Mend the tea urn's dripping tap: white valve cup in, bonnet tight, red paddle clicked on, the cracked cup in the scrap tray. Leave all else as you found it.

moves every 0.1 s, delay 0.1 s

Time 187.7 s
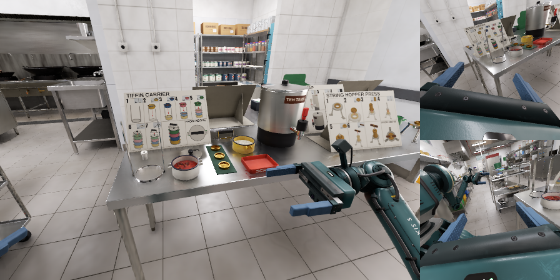C526 R538568328401507491490499600110e600601268 L404568310526511596586543472110e411613208 E502526

hold
R500498500 L500498500
R500494500e500494500 L500494500e500494500
R500487500e500486500 L500487500e501487500
R500482500e500481500 L500481500e501481500
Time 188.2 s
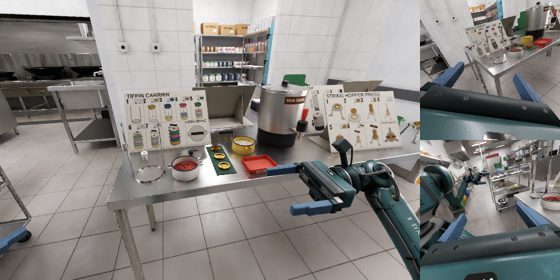C526 R538568328401507491490499600110e600602268 L404567310526511596586543472110e411614208 E502526

R500477500e500479501 L500477500e498478501
R500474500e500478502 L500475500e495478501
R500477500e501479501 L500477500e497479501
R500480500e500480500 L500480500e500480500
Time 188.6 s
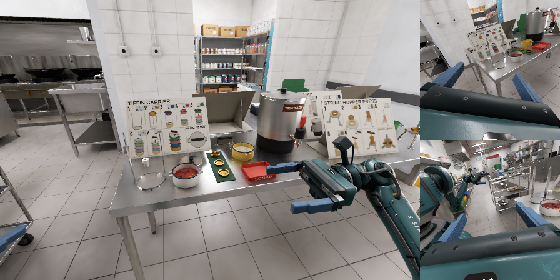C526 R538566328401507491490499600110e600602268 L404566310526511596586543472110e410614208 E502526

R500481500e500480500 L500481500e501480500
R500480500e500480500 L500480500e500480500
R500480500e500480500 L500480500e500480500
R500480500e500480500 L500480500e500480500
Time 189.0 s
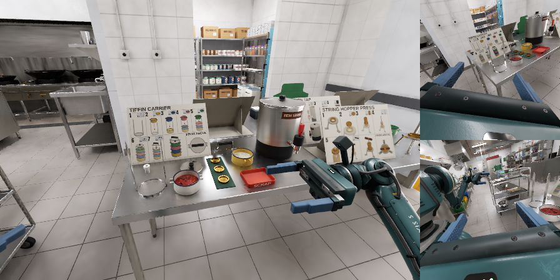C526 R538566328401507491490499600110e600602268 L404566310526511596586543472110e409614208 E502526

R500481500e500480500 L500481500e501480500
R500481500e500480499 L500481500e502480500
R500480500e500480500 L500480500e501480500
R500480500e500480500 L500480500e500480500
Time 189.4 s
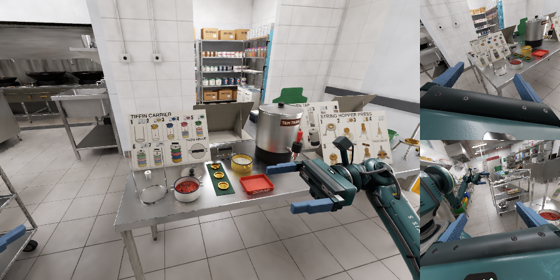C526 R538567328401507491490499600110e600602268 L404566310526511596586543472110e410614208 E502526

R500481500e500480500 L500480500e500480500
R500483500e500481499 L500483500e502481499
R500487500e499483498 L500488500e506483498
R500493500e499490498 L500493500e505490498
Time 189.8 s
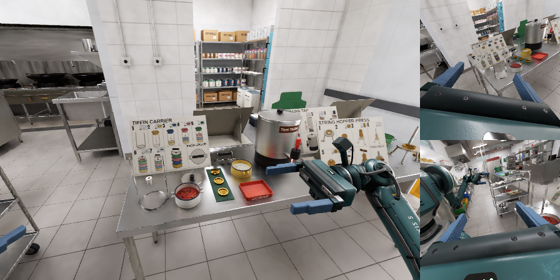C526 R538567328401507490490499600110e600601268 L404566310526511596586543472110e410613208 E502526

L500498500
hold
hold
hold
hold
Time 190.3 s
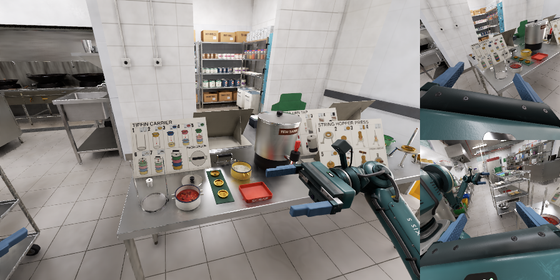C526 R538568328401507491490499600110e600601268 L404568310526511596586543472110e411613207 E502526

B503501502
R500500500 B511502506
B523505512
B534508518
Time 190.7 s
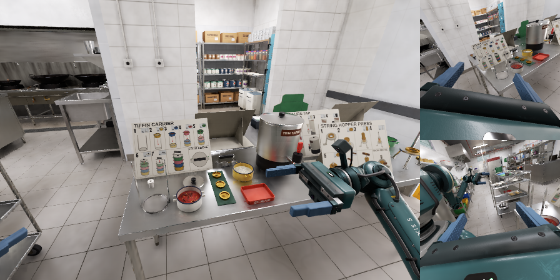C526 R538568328401507491491499600110e600601267 L404568310526510596586543472110e411613207 E502525

B543510523
B551512527
B557514530
B560515532
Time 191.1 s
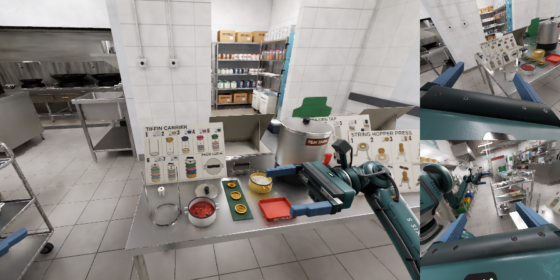C526 R538568328401507491491499600110e601601263 L404568310526511596586543472110e412613206 E502526

B562515533
B561515533
B559514531
B554513529
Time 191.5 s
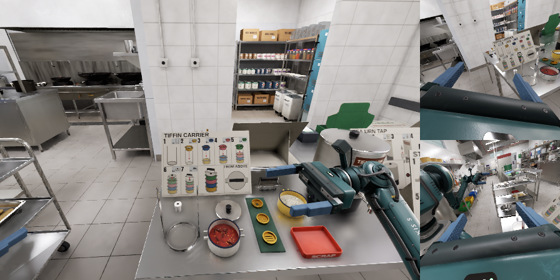C526 R538569328401507490490499600110e601601263 L404568310526511596586543472110e412613205 E502526

B548511526
B540509521
L500499499 B530507516
B519505511
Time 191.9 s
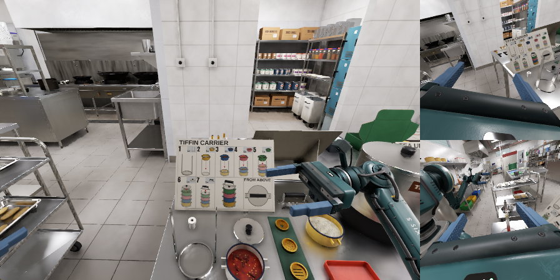C526 R538569328401507490490500600110e601601265 L404568310526511596586543472110e412613206 E502526

B509502505
hold
hold
hold
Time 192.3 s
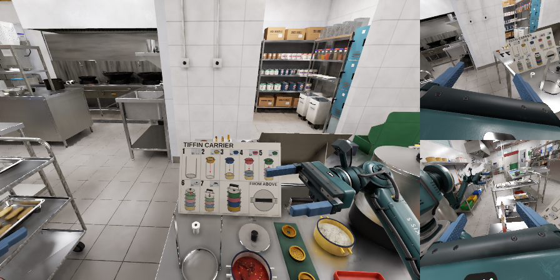C526 R538568328401507490490499600110e600601268 L404568310526511596586543472110e411613208 E502526

hold
hold
hold
E500501
E499514
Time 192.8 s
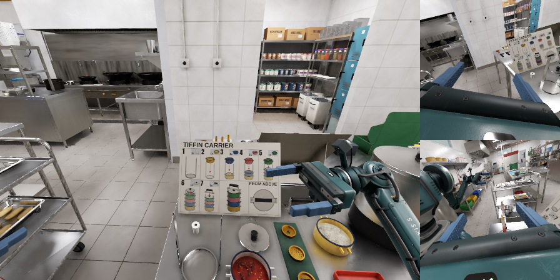C526 R538568328401507491490499600110e600601268 L404568310526511596586543472110e411613208 E502526

E496540
E494568
E493581
E494571
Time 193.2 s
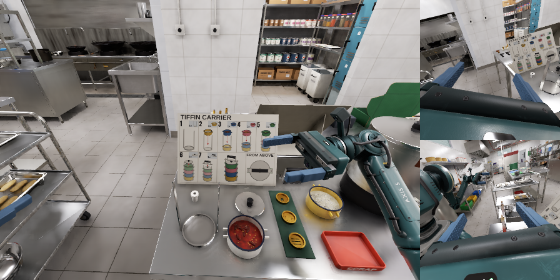C534 R537565329401507489489499599110e600598269 L403565309524511596586543473110e412610207 E501534

E496545
hold
hold
hold
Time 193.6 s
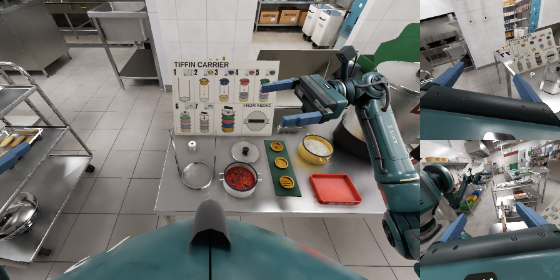C548 R535560332401507487487499599110e599593274 L401559309522511597587543475110e412605207 E500548

hold
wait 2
R499502499497499495460 L505502504501504497460
R497504497492498489460 L511504508501509494460
R494506494486497480460 L520507515502517489460
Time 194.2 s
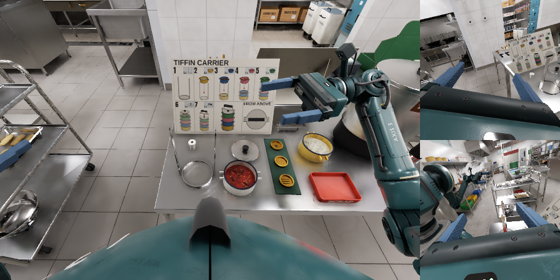C548 R535560332401508487487500599110e599592274 L402559310523510597587542475109e412605208 E500548

R492509491482498471460 L529511521502525485460
R491511491480504464460 L537515527500533486460
R491513492481511460465 L542517530498538489500e476499550
R492512493485519460500 L543519530495539496500e472492559
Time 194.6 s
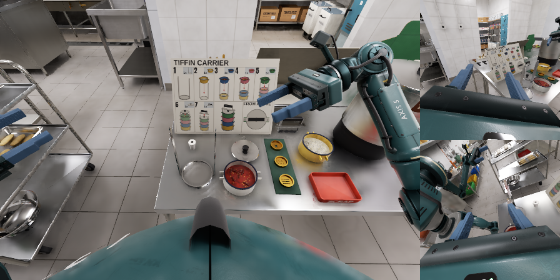C548 R531564328413544479494532594072e605580282 L415564319559500581578526443068e407606219 E500548

R493511494490526461500 L543521530493538503500e470483564
R494509495495532465500 L541524530491535511500e472475567
R494508496499536470500e496469518 L538526531490530519500e480470570
R494507497504540475500e494468517 L536527532490524525500e490468569
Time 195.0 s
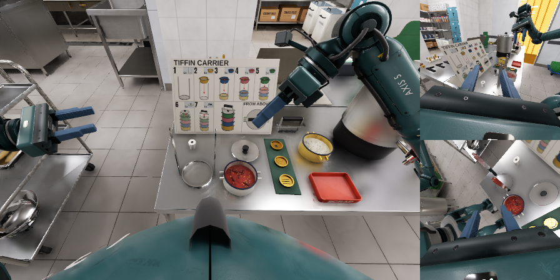C548 R528568326442581492542538582046e606566290 L432572331592504540539519410046e396600247 E500548

R494505497509542480500e493460518 L534528533489518530500e502467567
R494503497512540487500e491459516 L532528535489510534500
R495502498513536492500e486460515 L531528537491503537500
R496502498510526495500e487467512 L531528539493495539500
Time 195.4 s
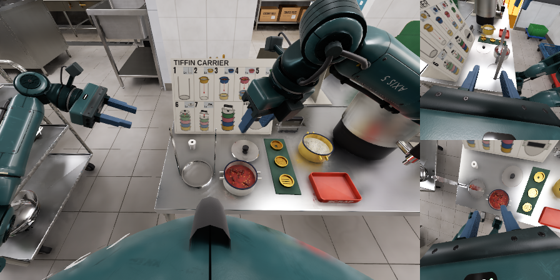C548 R524571324482594529593507535046e603549298 L451586347586551501496508400046e396586277 E500548

R498501499506516498500e490476507 L530528538494490538500
R499501499503508500500 L529529530497489528500
L529531521499491518500
L528534512500495509500
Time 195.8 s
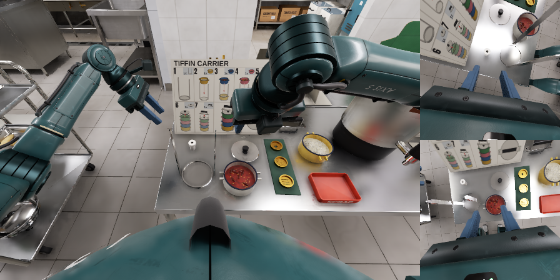C548 R523572324496590543600500508046e598539301 L464599362549587501504499400046e409576295 E500548

L528534506
L527534503
L524530503
L517522502
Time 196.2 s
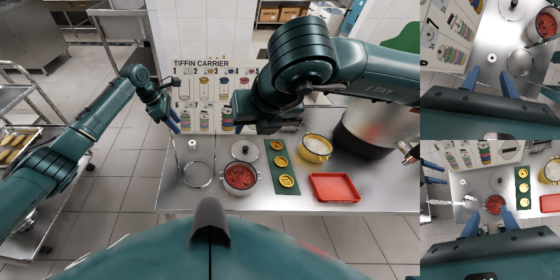C548 R523572324496590543600500508046e598539301 L476614366542591503508499400046e419580298 E500548

L510513501
L505506500
hold
hold
